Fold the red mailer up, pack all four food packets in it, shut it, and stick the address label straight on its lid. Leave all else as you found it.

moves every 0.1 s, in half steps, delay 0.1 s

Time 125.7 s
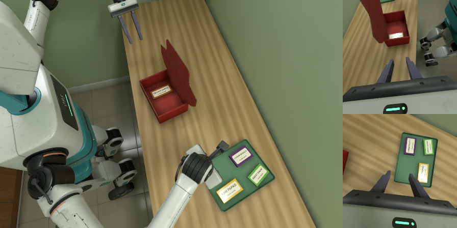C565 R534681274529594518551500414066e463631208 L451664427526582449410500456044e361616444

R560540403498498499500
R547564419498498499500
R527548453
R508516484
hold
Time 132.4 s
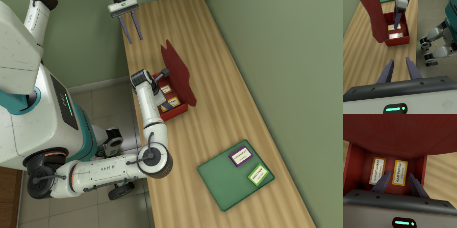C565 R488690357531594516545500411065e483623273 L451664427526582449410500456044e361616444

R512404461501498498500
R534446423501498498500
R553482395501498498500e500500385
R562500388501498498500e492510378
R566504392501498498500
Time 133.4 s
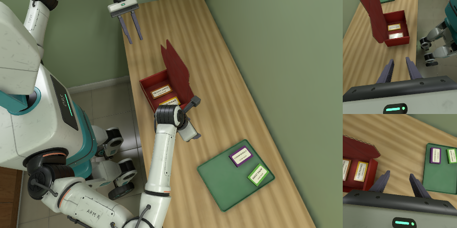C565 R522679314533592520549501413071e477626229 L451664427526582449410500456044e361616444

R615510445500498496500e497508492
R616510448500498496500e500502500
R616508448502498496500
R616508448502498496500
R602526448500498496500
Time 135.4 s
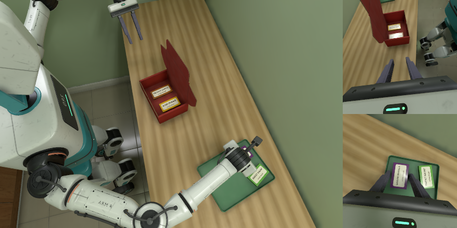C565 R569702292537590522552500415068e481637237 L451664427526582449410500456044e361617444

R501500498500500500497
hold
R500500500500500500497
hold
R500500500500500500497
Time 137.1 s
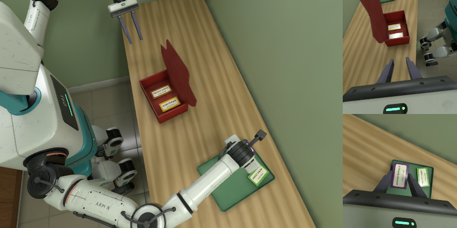C565 R566685297537590522552500415057e481631237 L451664427526582449410500456044e361617444

R396458542e481474458
R381482537500502500500e478480452
R375492536500502500500
R370498536499502502500
R372498537501502503500
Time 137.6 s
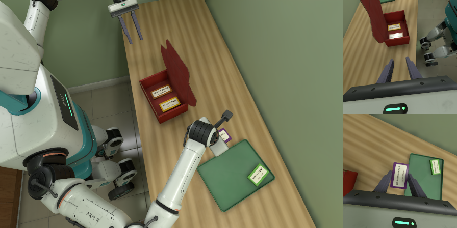C565 R534679307538590521550499413057e475626226 L451664427526582449410500456044e361616444

R373496539501502503500
R376496546501502503500
R390498566499502502500
R408500589499502502500e531476582
R422502608e532470610
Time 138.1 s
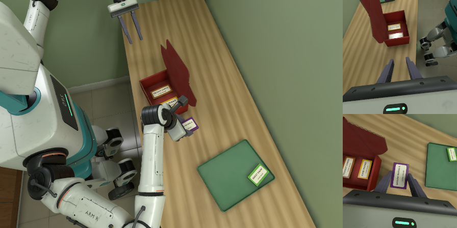C565 R504677323539590520548499412057e479622235 L451664427526582449410500456044e361616444

R435502615501502503500e526474622
R440502618e516478628
R440502618501502503500
R438502617500502500500
R440504618
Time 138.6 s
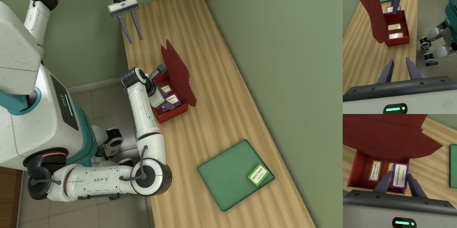C565 R487678355538591519545499411057e482617270 L451664427526582449410500456044e361616444

R446508619
R453512611502502501500
R470510570
R489504526
R502500501503498499500
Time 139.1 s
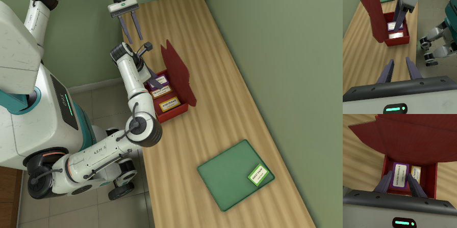C565 R477680377538591518544499410057e476618294 L451664427526582449410500456044e361616444

hold
R503504499503498499490
R505528503500500500490
R512558504500502500490
R510574503
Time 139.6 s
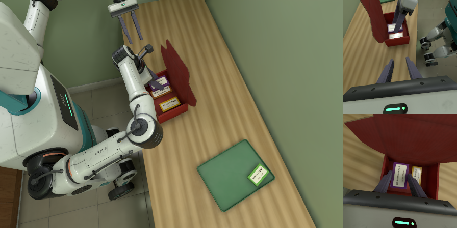C565 R479686378538591519544500410057e477621294 L451664427526582449410500456044e361616444

R504574500
R500558500500500500490
R498538499500500500516
R500518500
hold
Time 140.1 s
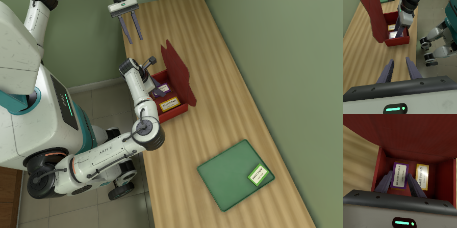C565 R479700378538590519544500410054e478628294 L451664427526582449410500456044e361616444

hold
hold
hold
R498492499
R496456498e496470498
R494416494500500500490
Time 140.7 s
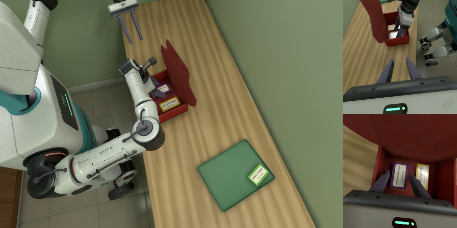C565 R479698377538591519544500410071e478625294 L451664427526582449410500456044e361617444

R496396482501496498500
R506400463502494496500
R528438429503494495500
R548480401503494495500
R559500389502494496500
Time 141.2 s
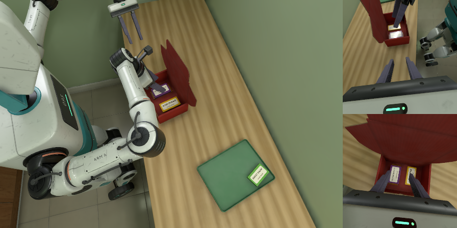C565 R482677366540589522548500412061e481616276 L451664427526582449410500456044e361617444

R560504387502494496500
R559504389502494496500e500512362
R559502389502494496500
R562502388502494496500
R564504391503496495500
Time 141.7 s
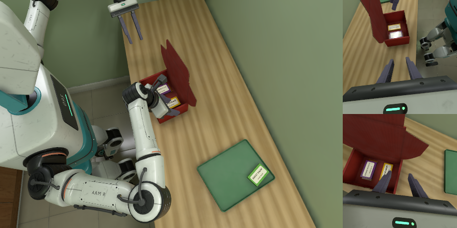C565 R498677335542586528553501416061e480621238 L451664427526582449410500456044e361616444

R577506401503496495500
R590506412502494496500
R598508421502494496500e461522432
R603510425503494495500e466518448
R604510428503494495500e474514464
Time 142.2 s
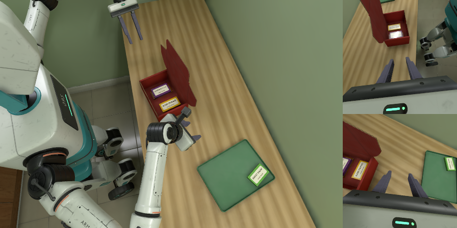C565 R521679310544584533558502419061e469629215 L451664427526582449410500456044e361616444

R604510428503494495500
R604508428504494493500
R605508426502494492500
R605508426501494494500
R605508429503494495500
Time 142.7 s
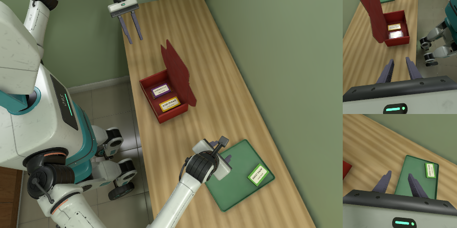C565 R550681290546581538563501422061e466632212 L451664427526582449410500456044e361616444

R604508431504494493500
R601514429504494493500
R584540431501494494500
R563562441501494494500
R535546464
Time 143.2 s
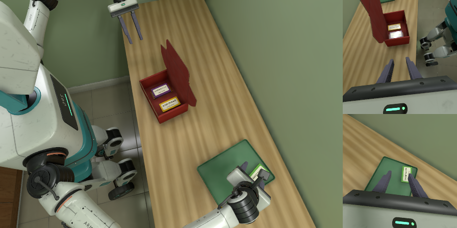C565 R575688271546577543568501426061e472637220 L451664427526582449410500456044e361616444

R511516488
hold
hold
R505512507
R513524514
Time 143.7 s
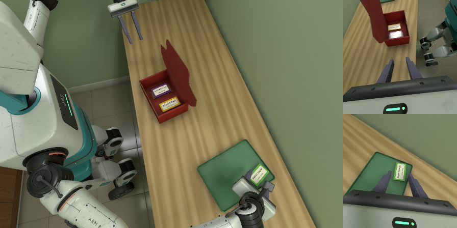C565 R578692268547577544568500427061e473639221 L451664427526582449410500456044e361616444

R516528517500502500500
R516528517
R515528515
R518526514
R512518511
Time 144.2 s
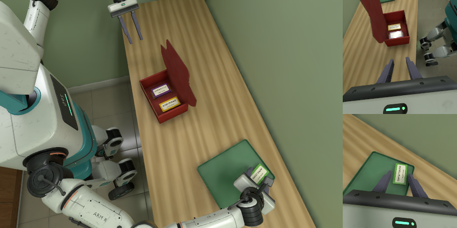C565 R582700272547577543568500426061e477642228 L451664427526582449410500456044e361616444

R505510507500500500497
R502504501
hold
hold
R500500500500500500497
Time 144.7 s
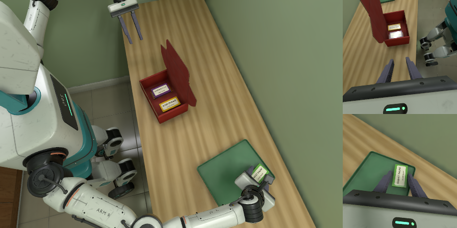C565 R583702273547577543568500426058e478643230 L451664427526582449410500456044e361616444

hold
R500500500500500500497
hold
R500500500500500500497
hold
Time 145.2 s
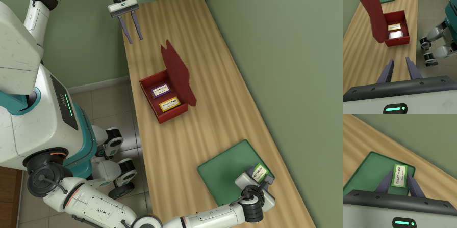C565 R583702273548576543568500426050e478643230 L451664427526582449410500456044e361616444

R500500500500500500497
hold
R500496500
R500470500e500480496
R498440504
R483412523500504500500
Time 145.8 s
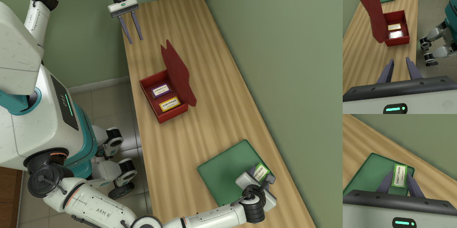C565 R583696273548576544568500426049e477639229 L451664427526582449410500456044e361617444

R465402540500506500500
R437428550500506500500
R417464551500506500500
R400486553502506501500
R389492557502506501500
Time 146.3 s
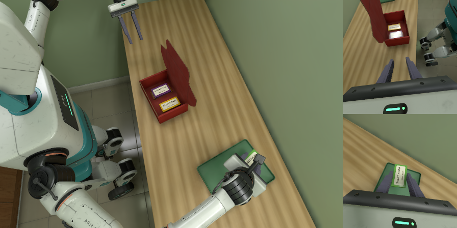C565 R565680286551576540563499422049e469632216 L451664427526582449410500456044e361617444

R381496559501508503500
R381498559501508503500
R382498557499506502500
R382498557499506502500e496488495
R383496558501506503500
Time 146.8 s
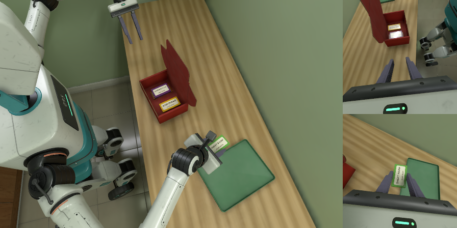C565 R534678302554576536557499418049e464631210 L451664427526582449410500456044e361617444

R382496560501506503500
R387498565499506502500
R395500575500506500500
R409502590502508501500e559470599
R427502604501508503500e561466632
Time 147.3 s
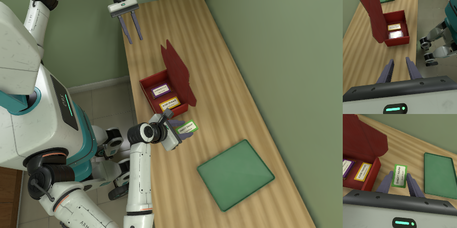C565 R505678321556576533551499414049e474625224 L451664427526582449410500456044e361616444

R438502612499508502500e555472649
R441502616501506503500e536474655
R445506618502506501500
R449514618500506500500
R464514585500504500500
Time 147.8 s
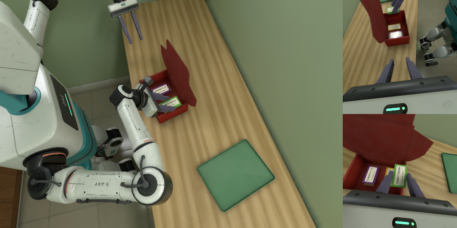C565 R490680353557577528545499411049e483620266 L451664427526582449410500456044e361616444

R483504536
hold
hold
R506530501502500501490
R510560503500500500490
